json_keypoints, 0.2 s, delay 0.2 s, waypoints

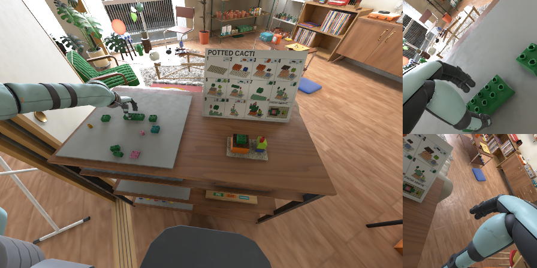R 448 -367 378, -8 3 -100, 90 -42 -8, 81, tips 13 -10 103, 18 89 104, 3 90 105. L 610 412 42, 0 0 -100, -100 -3 0, 47, tips 13 -9 105, 20 -69 105, 6 -69 105. Base. Head 7 43. Camera 147 10 499, 62 9 -78, 12 -99 -2
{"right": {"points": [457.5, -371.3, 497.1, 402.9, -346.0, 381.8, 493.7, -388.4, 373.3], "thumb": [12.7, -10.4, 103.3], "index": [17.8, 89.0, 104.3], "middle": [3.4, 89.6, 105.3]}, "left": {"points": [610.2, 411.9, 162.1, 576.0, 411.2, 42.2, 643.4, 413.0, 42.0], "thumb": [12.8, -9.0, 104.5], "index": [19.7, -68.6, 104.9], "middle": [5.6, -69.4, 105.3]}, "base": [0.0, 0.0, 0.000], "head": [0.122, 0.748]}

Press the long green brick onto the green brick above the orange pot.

{"right": {"points": [457.7, -371.9, 497.0, 403.0, -346.5, 381.7, 493.8, -388.9, 373.2], "thumb": [12.6, -10.3, 103.3]}, "left": {"points": [609.9, 412.4, 148.3, 582.1, 411.9, 28.4, 636.9, 413.4, 28.2], "thumb": [12.8, -15.5, 104.5], "index": [19.7, -61.6, 104.9], "middle": [5.5, -61.7, 105.3]}, "base": [-0.1, -0.1, 0.000], "head": [0.136, 0.746]}
